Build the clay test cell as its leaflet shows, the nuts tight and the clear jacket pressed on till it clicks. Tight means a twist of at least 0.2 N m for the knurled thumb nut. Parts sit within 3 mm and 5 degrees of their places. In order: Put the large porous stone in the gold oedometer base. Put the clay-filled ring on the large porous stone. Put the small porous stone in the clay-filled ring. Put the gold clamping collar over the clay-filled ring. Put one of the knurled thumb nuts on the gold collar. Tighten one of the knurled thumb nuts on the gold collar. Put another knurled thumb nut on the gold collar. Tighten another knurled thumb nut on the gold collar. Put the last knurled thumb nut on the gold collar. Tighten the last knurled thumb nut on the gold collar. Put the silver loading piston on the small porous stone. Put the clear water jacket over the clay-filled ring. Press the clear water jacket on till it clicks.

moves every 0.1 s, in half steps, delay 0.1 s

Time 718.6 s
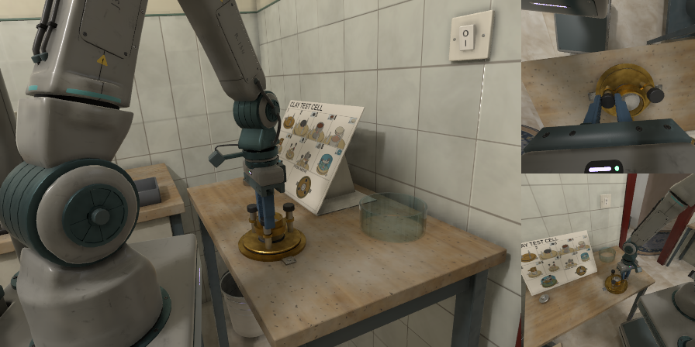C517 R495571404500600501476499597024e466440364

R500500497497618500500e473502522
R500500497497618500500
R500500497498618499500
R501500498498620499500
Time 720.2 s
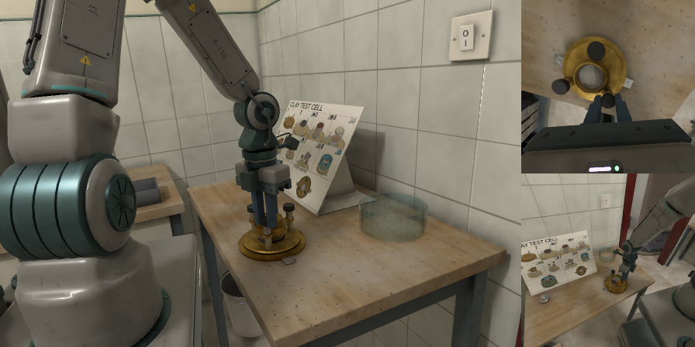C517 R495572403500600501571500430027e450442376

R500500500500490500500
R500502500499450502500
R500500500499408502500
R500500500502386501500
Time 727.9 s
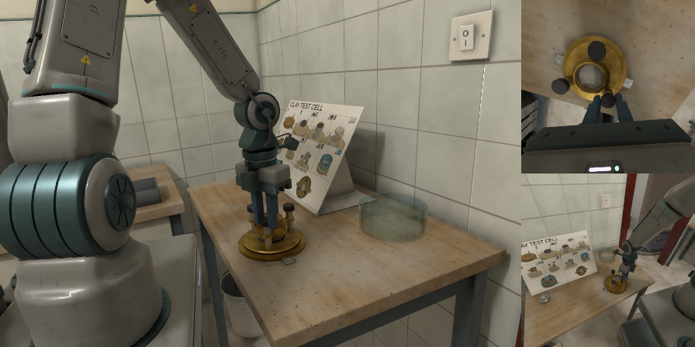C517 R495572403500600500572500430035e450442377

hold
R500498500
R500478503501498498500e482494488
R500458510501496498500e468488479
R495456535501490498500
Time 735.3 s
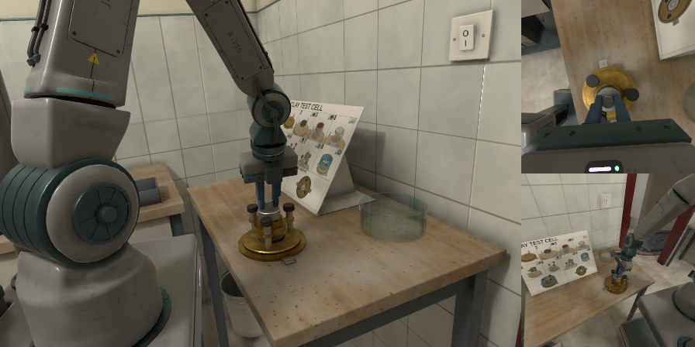C517 R497566416493596528596500527021e463439364

R500512500
R501510498
R501508498
R498504499
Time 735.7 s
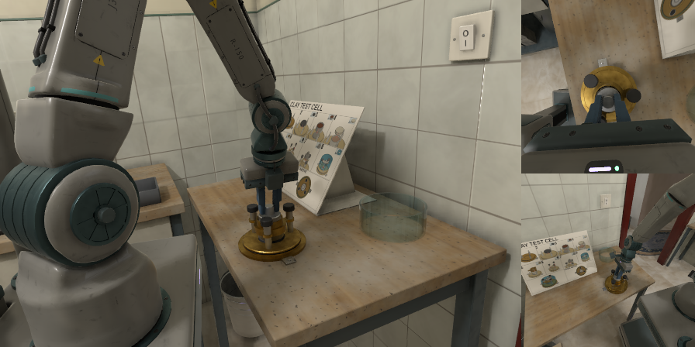C517 R497569416492596528596500527021e465440366

R498502499
hold
hold
hold
R500500500500500500510
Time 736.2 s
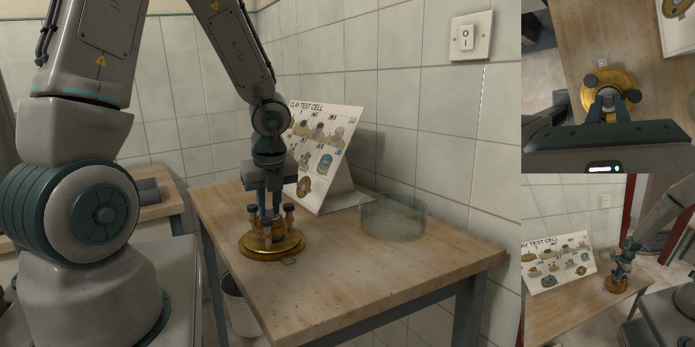C517 R497570416492596528596500527021e465441367

R500500500500500500508
hold
hold
R501486498
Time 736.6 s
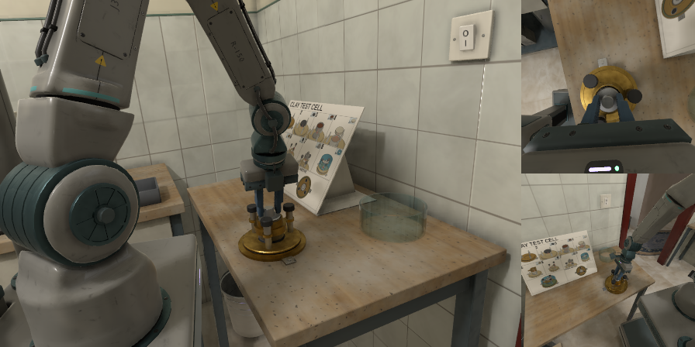C517 R497570416493596528596500527029e465441367

R503462500
R513452500498500499500
R530460501496500499500
R557478502491500498500
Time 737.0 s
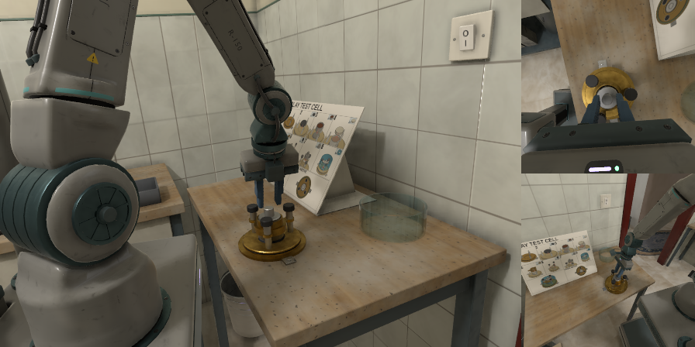C517 R498564416493596528596499527029e462439363

R586496502487500497500
R603506503483500496500
R612512504483500496500e543538565
R614512504484500495500
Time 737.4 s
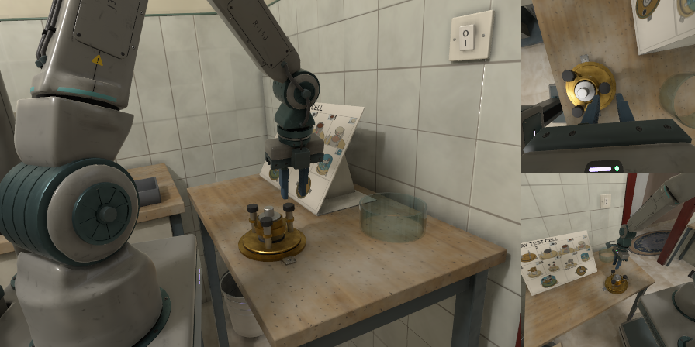C517 R514562417495598519596500527029e466442369

R616512503482500493500
R613512503482500493500
R606514505484500495500
R584520503488500496500
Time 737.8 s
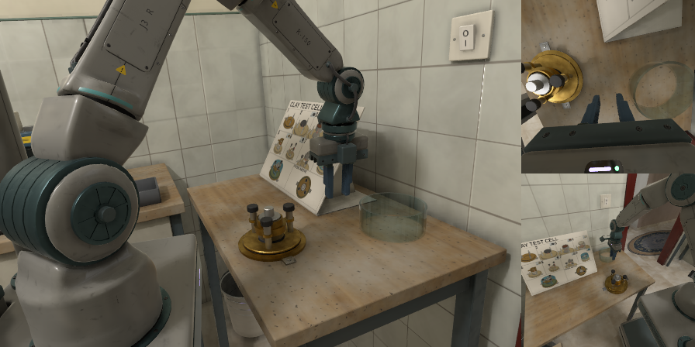C517 R538564418498600507596500527029e476452382

R553528501492500497500
R524526499
R507512501
hold
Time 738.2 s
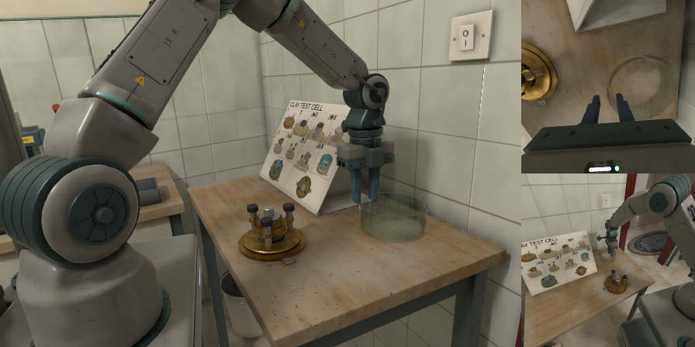C517 R550569418500600500596500527029e484461388

hold
hold
R498514499500500500493
R498528496
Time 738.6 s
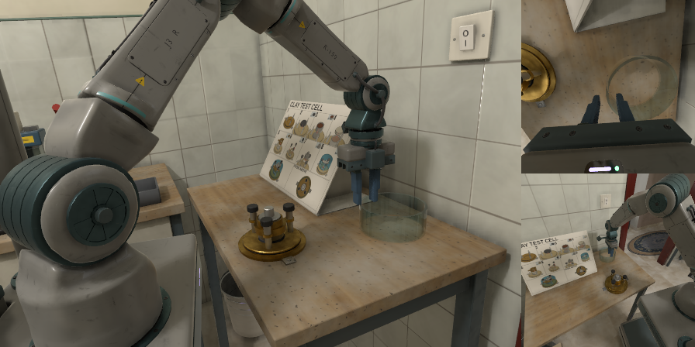C517 R550569418500600500596500527029e484461388

R498536496
R500536497
R498534499
R500530500
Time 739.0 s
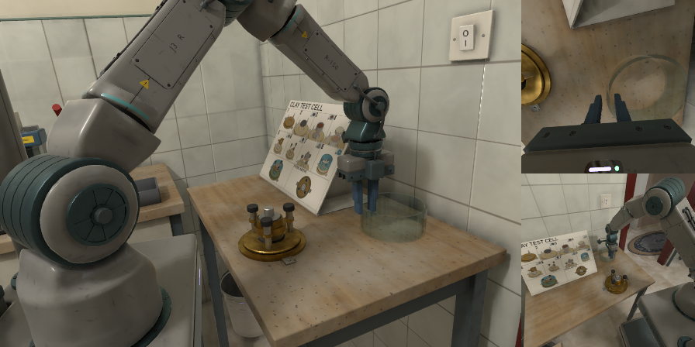C517 R550576418500600500596500527022e486464390

R500518500
hold
hold
hold
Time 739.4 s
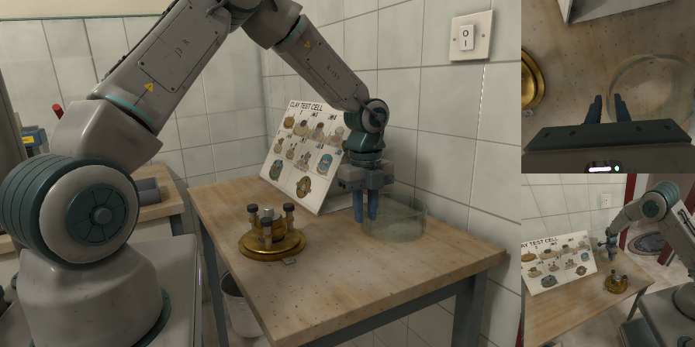C517 R550580418500600500596500527022e488466391

R500500500500500500478
hold
hold
hold
R497488500
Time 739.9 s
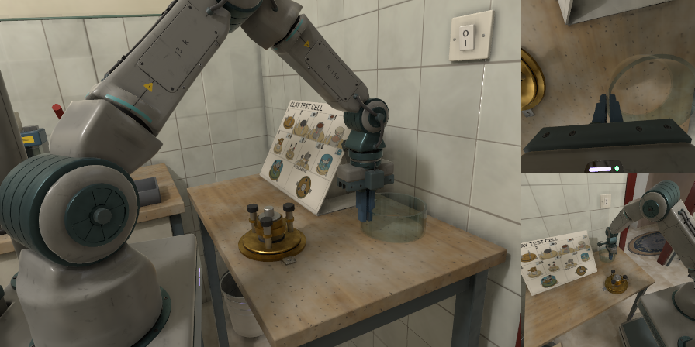C517 R550580418500600500596500527005e488466391

R490466500
R468446498
R438438494
R413438490
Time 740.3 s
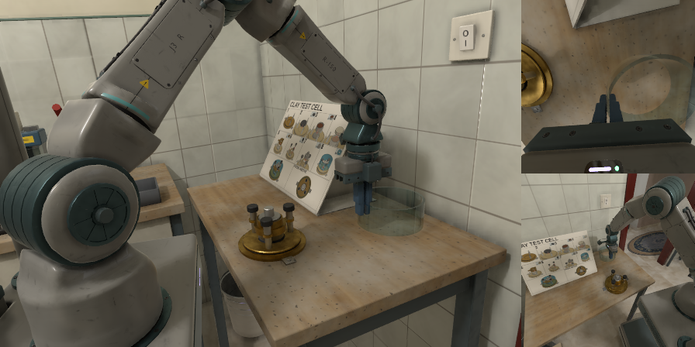C517 R547574418500600500596500527005e484461389

R402442488500502500500
R396446489
R395448491
R392454491
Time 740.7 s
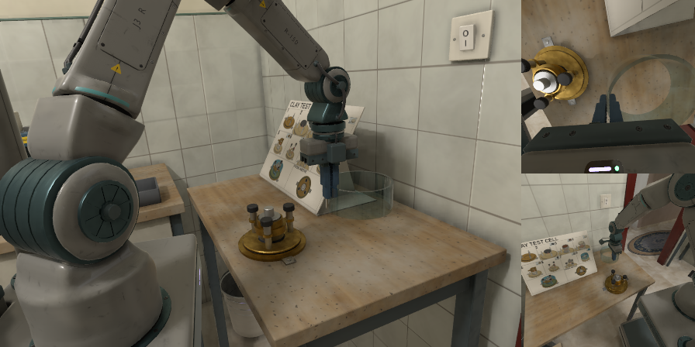C517 R528562415500600501597500526005e468448381

R389462488
R386474489
R383484489
R388494490
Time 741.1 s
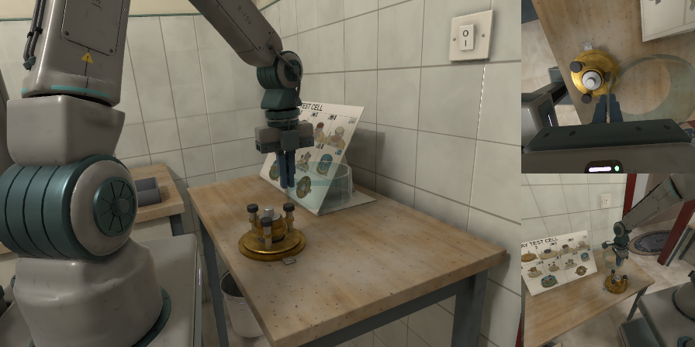C517 R505554413500600501597500526005e454439368

R395502491498498499500
R418514494
R450528496
R478550498
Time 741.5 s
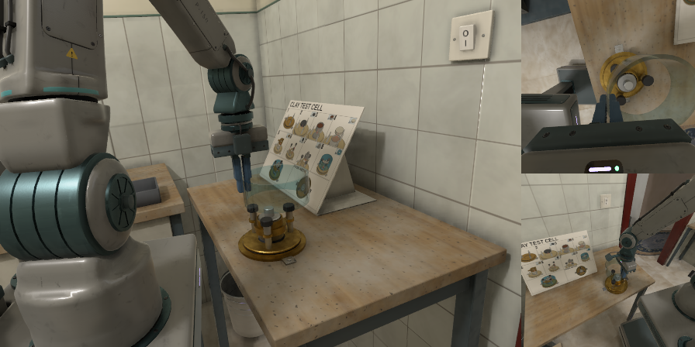C517 R483555411501600500596499527005e447435359

R493576499
R498582499
R501568498
R501542498
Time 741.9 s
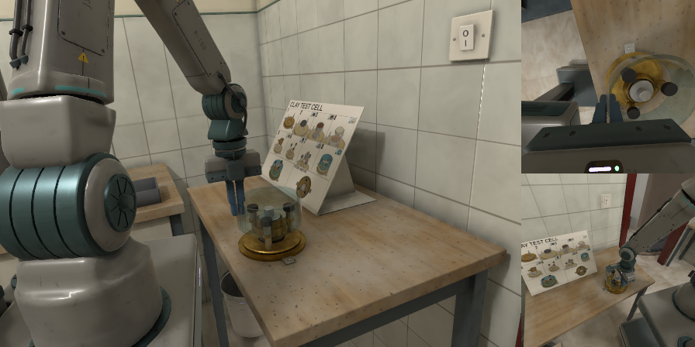C517 R480569411500600500596500527005e449439370

R501518498e499510520
hold
hold
hold
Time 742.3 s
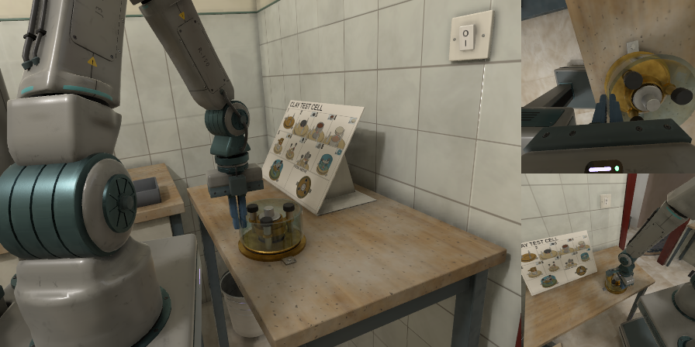C517 R480575411500600500596500527005e450442375

R500502500
R499506502
R499510502
R500510500
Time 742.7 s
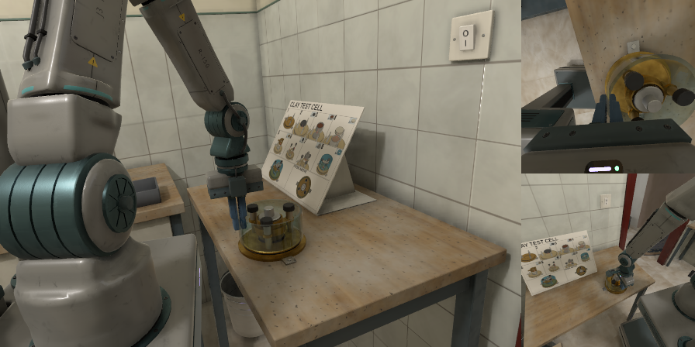C517 R480576411500600500596500527005e450442376

R500510500
R500510500
R500506500
R501504498
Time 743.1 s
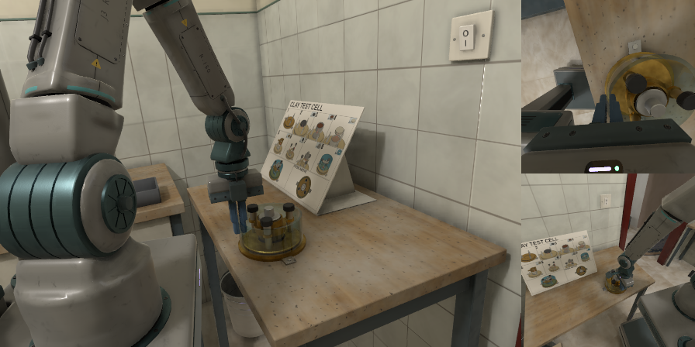C517 R480578411500600500596500527005e451443378

hold
hold
hold
R500500500500500500513
hold
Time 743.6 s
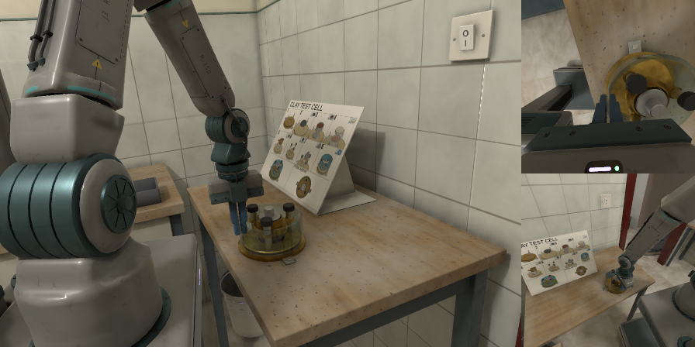C517 R480579411500600500596500527005e451443378

hold
hold
R498496499
R500474500
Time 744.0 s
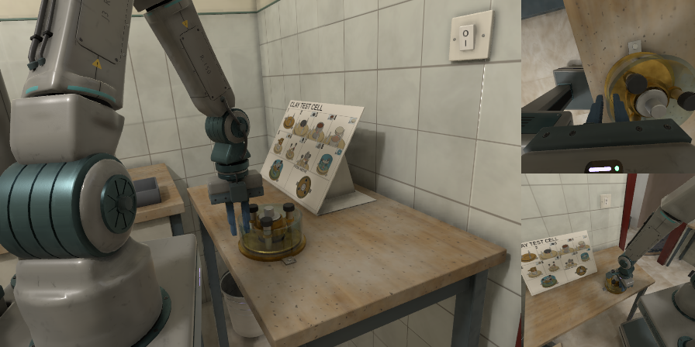C517 R480579411500600500596500527018e451443378

R500450500
R500436500
R500438500
R500460500
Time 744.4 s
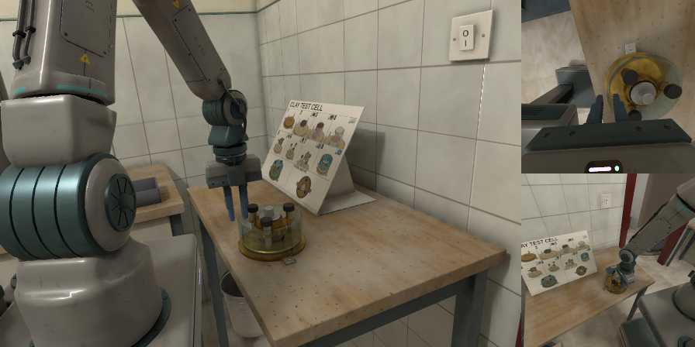C517 R480568411500600501596500527018e448440371

hold
hold
hold
R523500506500524500540
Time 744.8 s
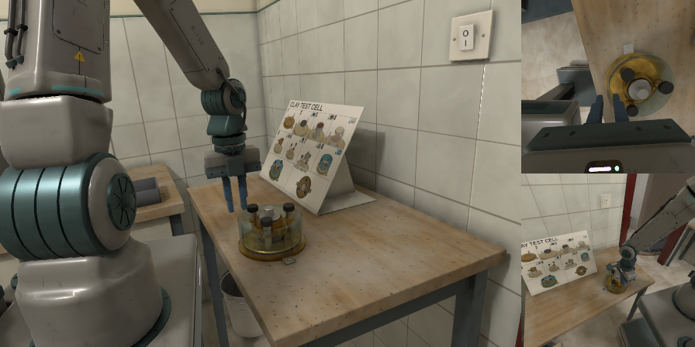C517 R480565411500600500596500527018e447438366

R548498513500548500540
R568500518500558500540
R569506519501552498540
R556530514501532498540
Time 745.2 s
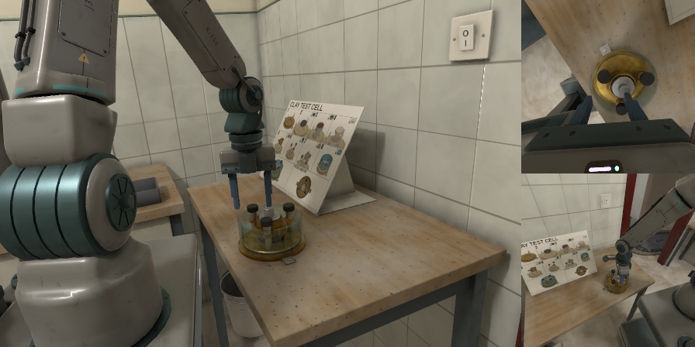C517 R490565414500600500600500495073e449440371

R534552509500512500515
R515562504
R504554501
R500532497
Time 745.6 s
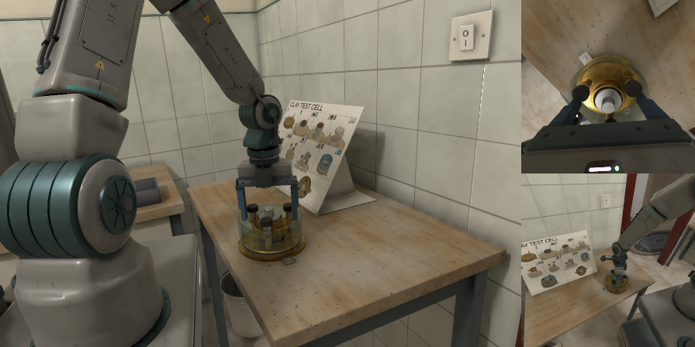C517 R497575416500600500599500485102e454446382

R498512499
hold
hold
R500498500500500500508
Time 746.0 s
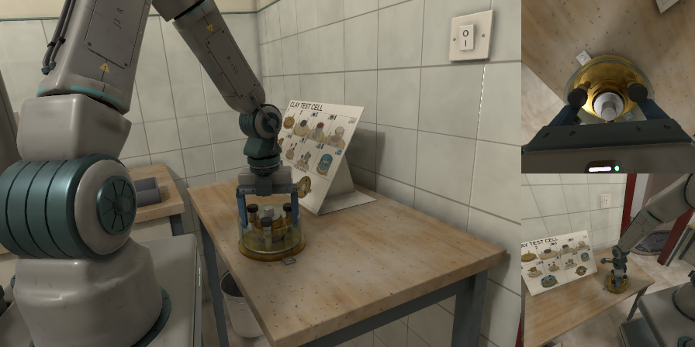C517 R496578416500600500599500486102e456448385

hold
R500500500
R501506498
R501512498
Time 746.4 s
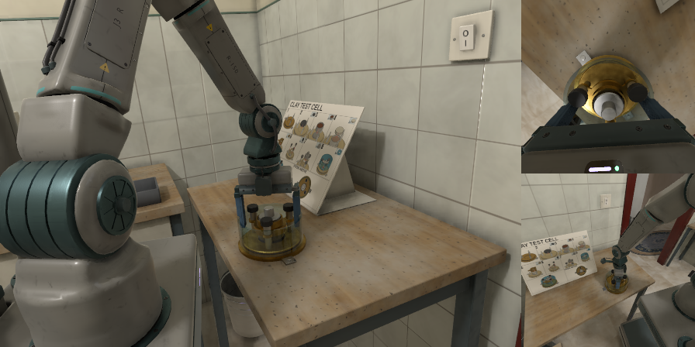C517 R496578416500600500599500486110e456448385

R500514500
R500512500
R500518500
R500524500
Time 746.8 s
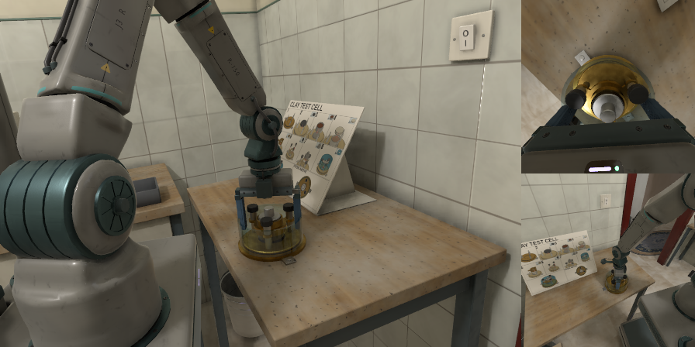C517 R497579415500600501599500486110e457448385

R500524500
hold
hold
R500482500498500499493
R499438502
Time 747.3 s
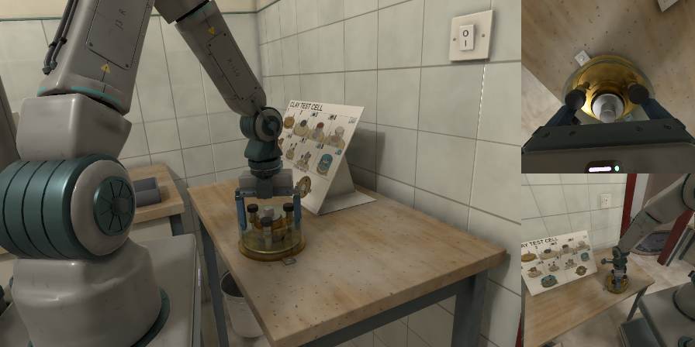C517 R497580415500600501599500486110e457448386

R498400503500500500500
R494388501
R489390507
R482394513
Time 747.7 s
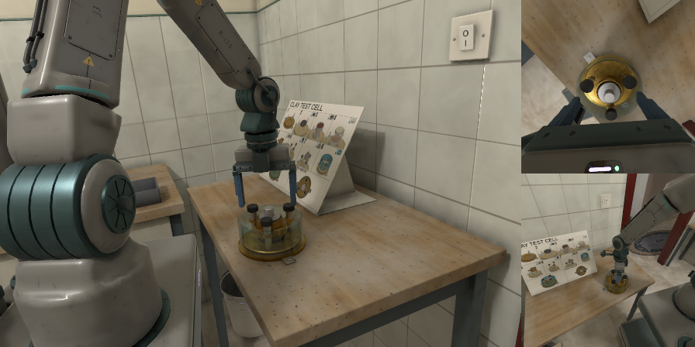C517 R496563416500600501599500486103e450441374

R478404515
R479422514
R483458512
R488490508
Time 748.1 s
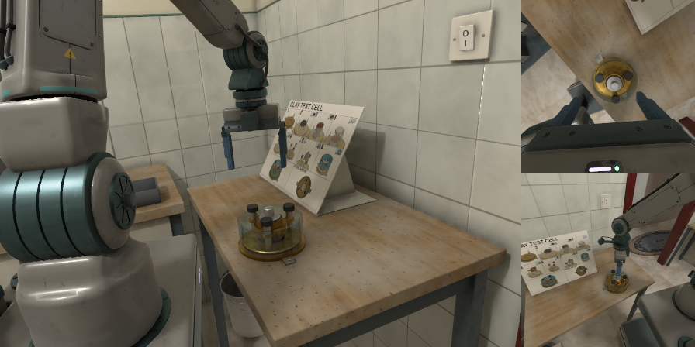C517 R492543418500600500599500486103e447436360

hold
hold
hold
hold
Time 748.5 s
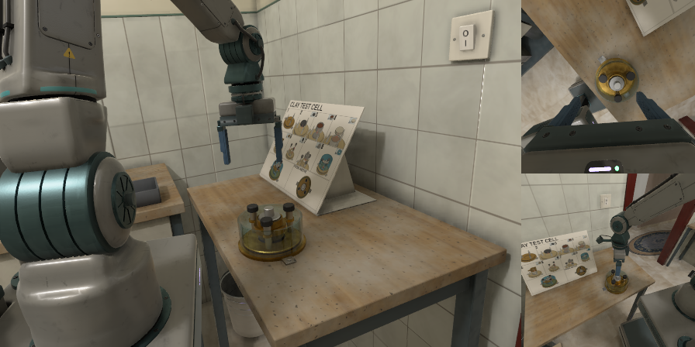C517 R490542420500600500599500486103e446436360

hold
hold
hold
hold
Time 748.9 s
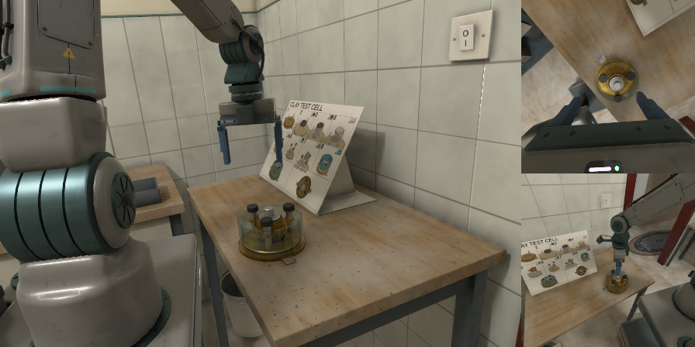C517 R490542419500600500599500486103e446436360

hold
hold
hold
hold
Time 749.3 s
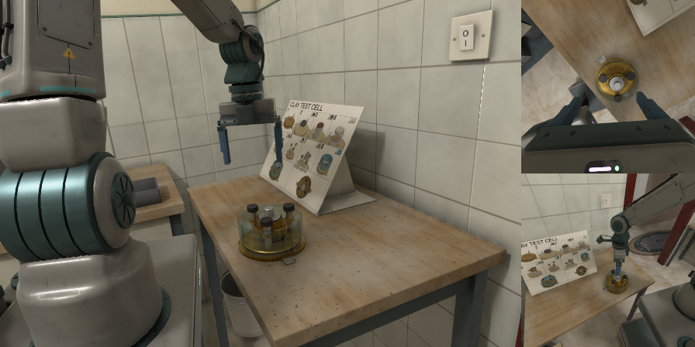C517 R490542419500600500599500486103e446436360

done
